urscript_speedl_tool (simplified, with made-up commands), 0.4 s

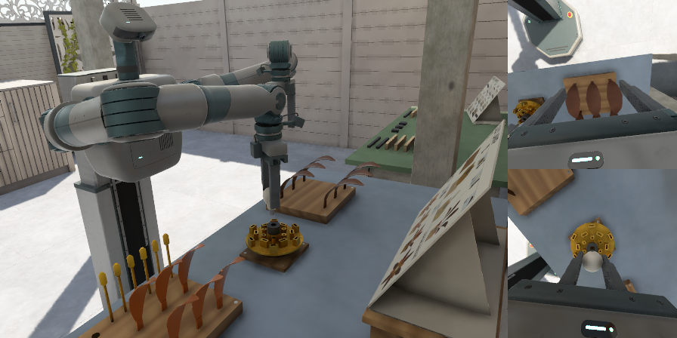R 22 416 899, -1 100 0, 30 0 -95, 44. L 80 331 1296, 0 100 0, 54 0 84, 128. Base. Camera 578, -2 34 94, 100 5 0

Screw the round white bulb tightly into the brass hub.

right: speedl(in_tool([0.000, 0.001, 0.036, -0.01, -0.01, -0.02]), a=5)
right: rq_move(180)
left: speedl(in_tool([0.000, -0.001, 0.000, 0.00, 0.00, 0.00]), a=5)
left: rq_move(0)
set_base([0.000, 0.000, 0.000])
